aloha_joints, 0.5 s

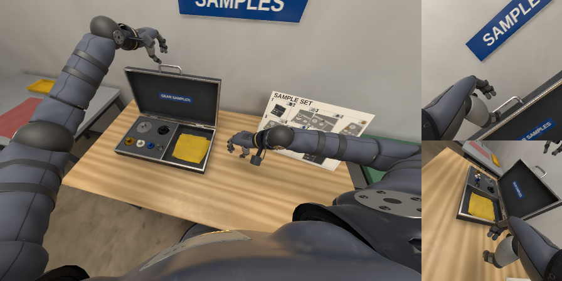R joints 37 71 -62 133 44 -49 30, 401 -194 153, 3 2 -100, 79 62 4, 31, tips 15 24 124, 24 69 125, 6 70 125, -10 41 66, -21 39 60. L joints 76 18 -50 67 54 -51 7, 768 48 416, 40 -23 -89, -76 47 -46, 34, tips 15 -22 124, 24 -72 125, 6 -72 125, -10 -40 66, -21 -39 60. Torso joints 800. Base. Head -13 54. Camera 121 -16 681, 57 -13 -81, -22 -98 0
[1.332, 0.315, -0.877, 1.163, 0.945, -0.899, 0.115, 0.36, 0.015, -0.022, 0.124, 0.024, -0.072, 0.125, 0.006, -0.072, 0.125, -0.010, -0.040, 0.066, -0.021, -0.039, 0.060, 0.641, 1.236, -1.084, 2.328, 0.771, -0.847, 0.516, 0.32, 0.015, 0.024, 0.124, 0.024, 0.069, 0.125, 0.006, 0.070, 0.125, -0.010, 0.041, 0.066, -0.021, 0.039, 0.060, 0.800, 0.000, 0.000, 0.000, -0.219, 0.950]

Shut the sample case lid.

[1.310, 0.236, -0.893, 1.039, 0.818, -0.802, 0.195, 0.36, 0.015, -0.022, 0.124, 0.024, -0.072, 0.125, 0.006, -0.072, 0.125, -0.010, -0.041, 0.066, -0.021, -0.039, 0.060, 0.603, 1.306, -1.078, 2.369, 0.736, -0.809, 0.561, 0.32, 0.015, 0.023, 0.124, 0.024, 0.070, 0.125, 0.006, 0.070, 0.125, -0.010, 0.041, 0.066, -0.021, 0.039, 0.060, 0.800, 0.000, 0.000, 0.000, -0.218, 0.951]
